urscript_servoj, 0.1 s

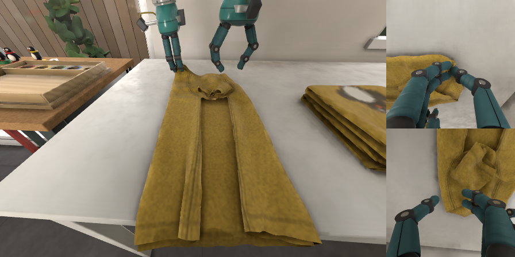R joints 105 38 -82 69 -87 81 131, 591 -79 67, 0 -1 -100, -20 98 0, 43, tips 0 -31 146, 12 29 147, -12 29 146. L joints 95 35 -66 61 -97 80 44, 630 76 46, 6 -13 -99, 100 0 6, 0, tips 0 7 146, 12 -6 146, -12 -6 146. Torso joints 425. Base. Head 3 42. Camera 185 5 184, 74 4 -67, 5 -100 0
servoj([1.8370, 0.6668, -1.4347, 1.1994, -1.5153, 1.4207, 2.2916]) # right
rq_move(169) # right
set_thumb([0.000, -0.031, 0.146]) # right
set_index([0.012, 0.029, 0.147]) # right
set_middle([-0.012, 0.029, 0.146]) # right
servoj([1.6659, 0.6150, -1.1569, 1.0595, -1.6968, 1.3994, 0.7728]) # left
rq_move(255) # left
set_thumb([0.000, 0.007, 0.146]) # left
set_index([0.012, -0.006, 0.146]) # left
set_middle([-0.012, -0.006, 0.146]) # left
set_torso([0.425])
set_base([0.000, 0.000, 0.0000])
set_head([0.0538, 0.7345])

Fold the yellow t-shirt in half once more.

servoj([1.8398, 0.6686, -1.4329, 1.2007, -1.5135, 1.4236, 2.2875]) # right
set_index([0.012, 0.030, 0.147]) # right
set_thumb([0.000, -0.018, 0.131]) # left
set_index([0.012, 0.013, 0.137]) # left
set_middle([-0.012, 0.014, 0.136]) # left
